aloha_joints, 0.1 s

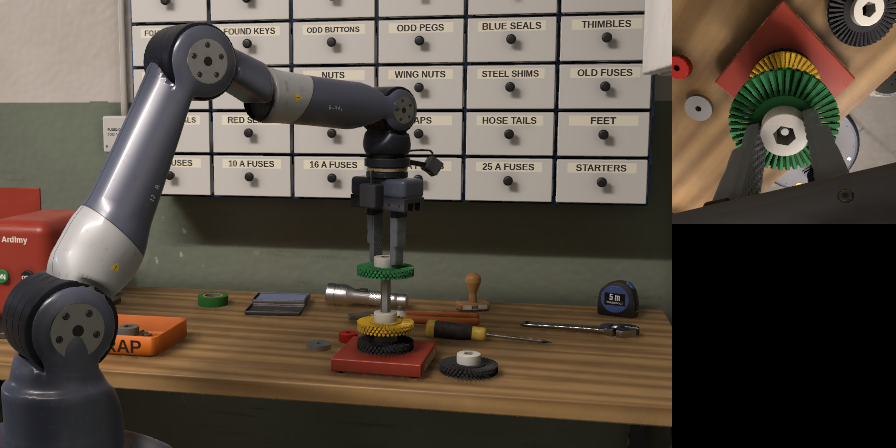R joints 28 35 61 0 85 -8, 517 -239 173, 0 0 -100, -33 -94 0, 32. Torso joints 448. Camera -778 -781 406, 89 43 -13, 44 -90 0
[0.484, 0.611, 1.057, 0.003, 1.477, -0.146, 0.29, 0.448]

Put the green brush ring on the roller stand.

[0.485, 0.615, 1.071, 0.003, 1.459, -0.147, 0.00, 0.448]
